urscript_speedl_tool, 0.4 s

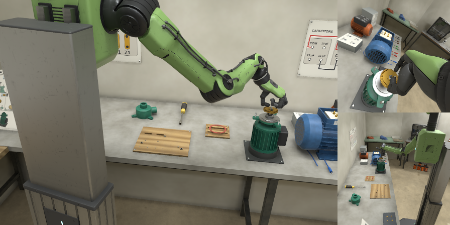R 445 549 1116, 3 100 9, 95 0 -31, 11, tips 17 29 106, 17 65 108, 7 44 74, -10 40 66. Base. Camera 767, 1 46 89, 100 -2 0

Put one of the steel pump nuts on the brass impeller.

speedl(in_tool([-0.019, 0.001, 0.005, -0.07, 0.36, 0.36]), a=5)
rq_move(226)
set_thumb([0.000, 0.000, 0.000])
set_index([0.000, 0.000, 0.000])
set_middle([0.000, 0.000, 0.000])
set_ring([0.000, 0.000, 0.000])
set_base([0.000, 0.000, 0.000])
